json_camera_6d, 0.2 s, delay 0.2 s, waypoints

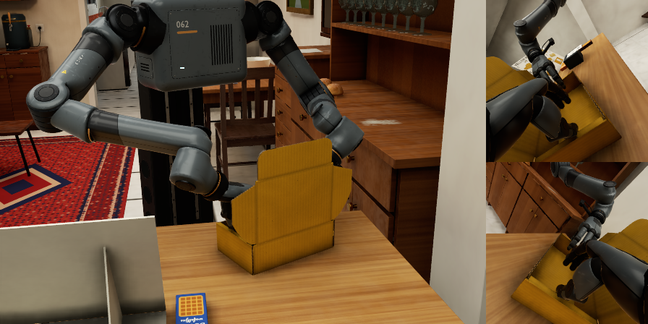R 10 142 1239, 23 88 41, 80 -41 44, 42, tips 17 21 123, 27 79 124, 6 80 124, -13 40 66. L 127 115 1314, -17 97 17, 82 4 57, 43, tips 17 -20 123, 27 -80 125, 6 -80 125, -13 -40 66. Base. Camera 589, -3 -95 -30
{"right": {"position": [0.010, 0.142, 1.239], "rotation": [-0.554, -0.228, 0.801, 0.801, -0.409, 0.437], "gripper": 0.042, "thumb": [0.017, 0.021, 0.123], "index": [0.027, 0.079, 0.124], "middle": [0.006, 0.080, 0.124], "ring": [-0.013, 0.040, 0.066]}, "left": {"position": [0.127, 0.115, 1.314], "rotation": [-0.548, -0.232, 0.804, 0.819, 0.045, 0.572], "gripper": 0.043, "thumb": [0.017, -0.020, 0.123], "index": [0.027, -0.080, 0.125], "middle": [0.006, -0.080, 0.125], "ring": [-0.013, -0.040, 0.066]}, "base": [0.000, 0.000, 0.000]}

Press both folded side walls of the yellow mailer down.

{"right": {"position": [0.005, 0.141, 1.235], "rotation": [-0.553, -0.235, 0.800, 0.802, -0.412, 0.433], "gripper": 0.067, "thumb": [0.017, -0.004, 0.122], "index": [0.027, 0.079, 0.124], "middle": [0.006, 0.079, 0.124], "ring": [-0.013, 0.040, 0.066]}, "left": {"position": [0.131, 0.112, 1.314], "rotation": [-0.549, -0.237, 0.801, 0.818, 0.046, 0.574], "gripper": 0.064, "thumb": [0.016, 0.000, 0.123], "index": [0.027, -0.080, 0.125], "middle": [0.006, -0.080, 0.125], "ring": [-0.013, -0.040, 0.066]}, "base": [0.000, 0.000, -0.002]}
